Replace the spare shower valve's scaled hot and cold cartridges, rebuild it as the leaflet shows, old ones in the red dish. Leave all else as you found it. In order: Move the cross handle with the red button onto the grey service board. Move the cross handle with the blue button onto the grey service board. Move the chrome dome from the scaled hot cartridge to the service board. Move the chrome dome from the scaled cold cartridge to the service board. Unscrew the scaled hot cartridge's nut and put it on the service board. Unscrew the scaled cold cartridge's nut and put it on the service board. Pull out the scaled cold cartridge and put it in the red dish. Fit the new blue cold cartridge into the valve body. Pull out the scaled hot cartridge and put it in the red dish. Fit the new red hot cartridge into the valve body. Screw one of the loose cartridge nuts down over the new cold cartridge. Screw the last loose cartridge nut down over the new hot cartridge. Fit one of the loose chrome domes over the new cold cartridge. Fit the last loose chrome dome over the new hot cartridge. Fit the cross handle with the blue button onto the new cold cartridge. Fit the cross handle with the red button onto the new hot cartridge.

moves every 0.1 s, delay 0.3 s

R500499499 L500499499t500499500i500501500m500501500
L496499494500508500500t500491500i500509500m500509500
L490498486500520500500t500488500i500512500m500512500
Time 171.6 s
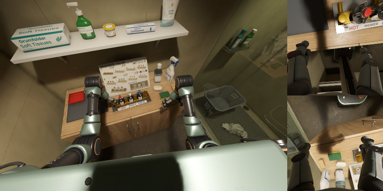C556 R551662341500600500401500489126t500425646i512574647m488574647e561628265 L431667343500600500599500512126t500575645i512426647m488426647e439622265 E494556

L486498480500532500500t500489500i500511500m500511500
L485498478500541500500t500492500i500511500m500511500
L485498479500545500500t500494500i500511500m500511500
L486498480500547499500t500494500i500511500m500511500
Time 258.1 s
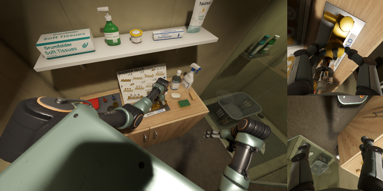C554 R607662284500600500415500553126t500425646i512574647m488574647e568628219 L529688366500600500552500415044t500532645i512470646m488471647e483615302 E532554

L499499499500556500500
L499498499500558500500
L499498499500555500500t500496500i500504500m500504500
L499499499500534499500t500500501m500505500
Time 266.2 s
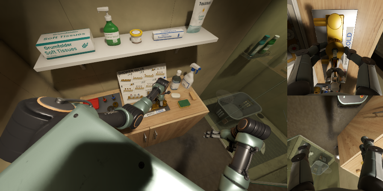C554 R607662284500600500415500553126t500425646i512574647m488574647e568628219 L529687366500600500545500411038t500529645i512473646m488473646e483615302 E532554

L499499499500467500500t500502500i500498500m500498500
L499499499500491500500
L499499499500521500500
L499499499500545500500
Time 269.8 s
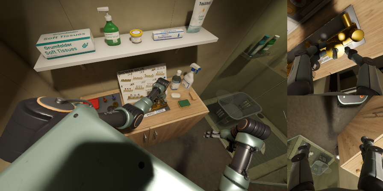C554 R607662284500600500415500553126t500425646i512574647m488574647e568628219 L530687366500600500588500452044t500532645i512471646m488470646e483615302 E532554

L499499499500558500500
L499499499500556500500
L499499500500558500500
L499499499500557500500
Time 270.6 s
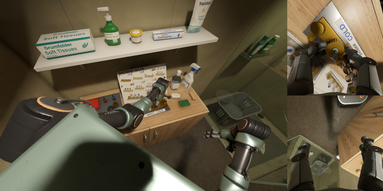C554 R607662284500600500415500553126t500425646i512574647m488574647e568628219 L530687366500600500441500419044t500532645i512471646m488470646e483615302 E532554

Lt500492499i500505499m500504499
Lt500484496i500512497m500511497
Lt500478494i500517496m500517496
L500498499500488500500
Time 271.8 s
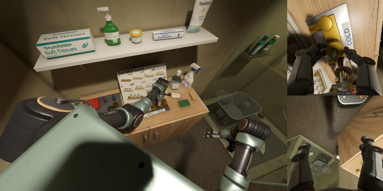C554 R607662284500600500415500553126t500425646i512574647m488574647e568628219 L530687366500600500504500400039t500529645i512473646m488473646e483615302 E532554

L499498499500443500500t500496499i500503499m500504499
L499499499500447500500t500501500i500499500m500499500
L499499499500466500500t500502500i500498500m500498500
L499499499500491500500i500498500m500498500
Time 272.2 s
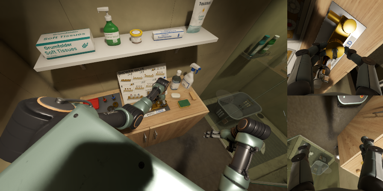C554 R607662284500600500415500553126t500425646i512574647m488574647e568628219 L530687366500600500578500438039t500529645i512473646m488472646e483615302 E532554

L499499499500521500500
L499499499500545500500
L499499499500556500500
L499499499500558500500
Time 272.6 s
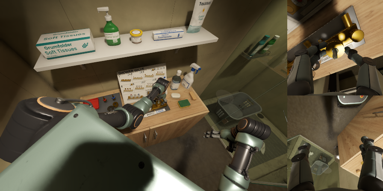C554 R607662284500600500415500553126t500425646i512574647m488574647e568628219 L530687366500600500595500469044t500532645i512471646m488470647e483615302 E532554

L499498499500557500500t500499500i500499500
L499498499500557500500
L499499499500558500500
L499499499500558500500
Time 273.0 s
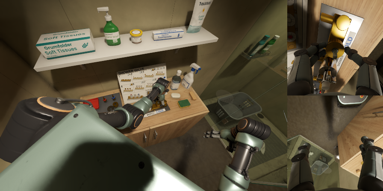C554 R607662284500600500415500553126t500425646i512574647m488574647e568628219 L530687366500600500543500410045t500532645i512470646m488470647e483615302 E532554

L499499499500557500500
L499499500500558500500
L499499500500544500500i500505500m500505500
L499499499500522500500
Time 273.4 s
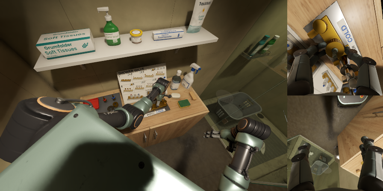C554 R607662284500600500415500553126t500425646i512574647m488574647e568628219 L530687366500600500460500408045t500532645i512470646m488470647e483615302 E532554

Lm500505500
Lt500495499i500502499m500502499
Lt500486497i500508498m500508498
Lt500478494i500514496m500514496
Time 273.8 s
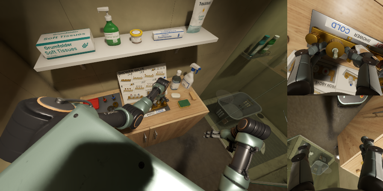C554 R607662284500600500415500553126t500425646i512574647m488574647e568628219 L530687366500600500420500440043t500532645i512472647m488472647e483615302 E532554

L499499499500487499500t500478493i500516495m500516495
L500499499500465499500t500478493i500518495m500518495
L500498500500449500500
L500498500500444500500
L499498500500443500500
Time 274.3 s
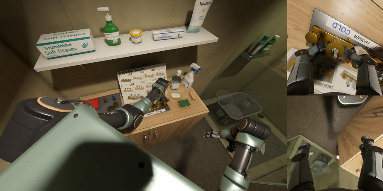C554 R607662284500600500415500553126t500425646i512574647m488574647e568628219 L530687366500600500430500429039t500529645i512473646m488472646e483615302 E532554

L499498500500442500500
L499498500500443500500
L499498500500443500500
L499498499500442500500t500484496i500512497m500513497
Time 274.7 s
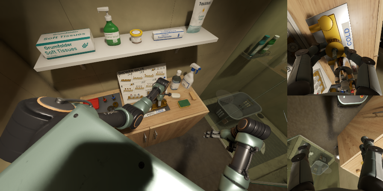C554 R607662284500600500415500553126t500425646i512574647m488574647e568628219 L530687366500600500505500400039t500529645i512473646m488473646e483615302 E532554

L499498499500443500500t500495499i500504499m500504499
L499499499500446500500t500501500i500499500m500499500
L499499499500466500500t500502500i500498500m500498500
L499499499500491500500
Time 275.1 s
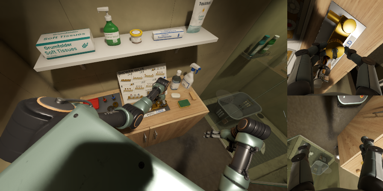C554 R607662284500600500415500553126t500425646i512574647m488574647e568628219 L530687366500600500578500437040t500530645i512473646m488473646e483615302 E532554

L499499499500521500500i500499500m500499500
L499499499501545500500
L499499499501556500500
L499499499500557500500
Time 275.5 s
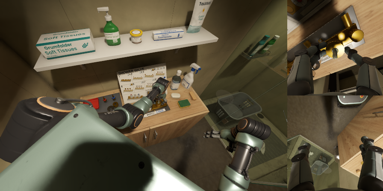C554 R607662284500600500415500553126t500425646i512574647m488574647e568628219 L530687366500600500592500461044t500532646i512471646m488470647e483615303 E532554

L499499499500557500500
L499499499500557500500
L499499499500557500500
L499499499500558500500
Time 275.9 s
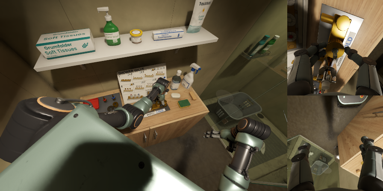C554 R607662284500600500415500553126t500425646i512574647m488574647e568628219 L530687366500600500543500410045t500532646i512471646m488470647e483615302 E532554

L499499499500558500500
L499499499500557500500
L499499499500545500500i500504500m500505500
L499499499500522500500
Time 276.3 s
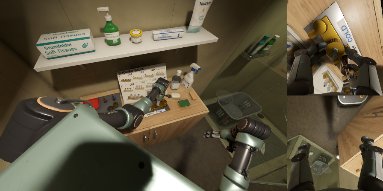C554 R607662284500600500415500553126t500425646i512574647m488574647e568628219 L530687366500600500451500413045t500532646i512471646m488470647e483615302 E532554

Li500501500m500501500
Lt500491498i500505499m500504499
Lt500482495i500511497m500510497
Lt500477493i500516496m500516496
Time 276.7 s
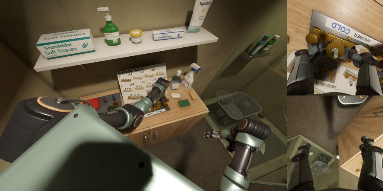C554 R607662284500600500415500553126t500425646i512574647m488574647e568628219 L530687366500600500420500440043t500532646i512472647m488472647e483615302 E532554

L499498499500488500500m500516495
L499498499500467500500t500478493i500517495m500517495
L500498500500452500500t500479493
L499498500500448500500
L499498500500446500500
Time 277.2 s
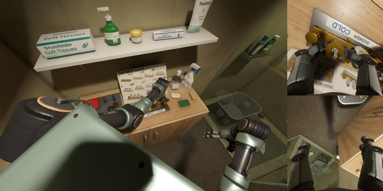C554 R607662284500600500415500553126t500425646i512574647m488574647e568628219 L530687366500600500429500430039t500529645i512473646m488473646e483615302 E532554

L499498500500447500500
L499498499500446500500
L499498499500447500500
L499497499500446500500
